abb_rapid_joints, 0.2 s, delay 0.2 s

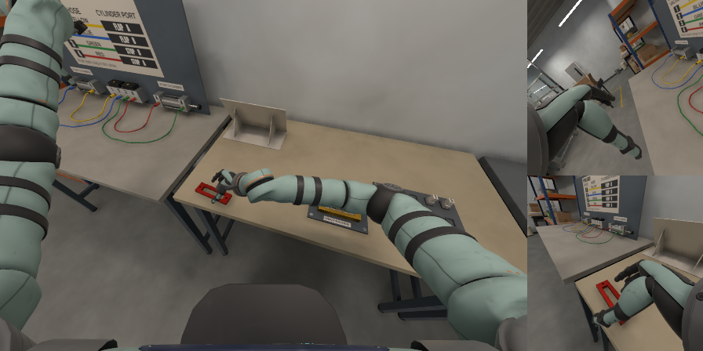R joints 61 22 -69 102 41 -58 118, 425 165 972, -13 68 -72, 98 19 1, 46, tips 13 0 105, 13 79 106, 5 37 62. L joints 77 50 -13 47 31 -117 105, 613 585 1229, 19 29 -94, -6 -95 -30, 81, tips 13 10 103, 18 -89 104, 3 -90 105. Torso joints 304. Base. Head 0 47. Camera 107 12 1428, 64 0 -77, 0 -100 1
T_ROB_R: MoveAbsJ [61.2,21.9,-68.7,101.9,40.6,-58.2,118.4], vmax, fine, tool0;
T_ROB_R: g_MoveTo 45.6;
T_ROB_R: Set_thumb [13.2,-0.4,104.6];
T_ROB_R: Set_index [12.7,78.7,105.8];
T_ROB_R: Set_middle [5.4,36.8,62.4];
T_ROB_L: MoveAbsJ [76.9,49.7,-12.8,46.7,30.9,-117.0,105.1], vmax, fine, tool0;
T_ROB_L: g_MoveTo 80.6;
T_ROB_L: Set_thumb [12.7,10.3,103.3];
T_ROB_L: Set_index [17.8,-89.0,104.3];
T_ROB_L: Set_middle [3.4,-89.5,105.3];
Set_torso [303.8];
Set_base [0.0,0.0,0.0];
Set_head [0.2,46.5];

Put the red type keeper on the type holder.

T_ROB_R: MoveAbsJ [61.5,21.0,-68.8,101.1,40.6,-58.4,118.4], vmax, fine, tool0;
T_ROB_R: g_MoveTo 45.8;
T_ROB_R: Set_thumb [13.2,-0.4,104.5];
T_ROB_R: Set_index [12.7,79.0,105.7];
T_ROB_R: Set_middle [5.4,36.8,62.5];
T_ROB_L: MoveAbsJ [76.8,50.1,-13.0,45.9,30.9,-115.8,104.5], vmax, fine, tool0;
T_ROB_L: Set_thumb [12.7,10.2,103.3];
T_ROB_L: Set_middle [3.4,-89.4,105.3];
Set_base [0.4,0.7,0.1];
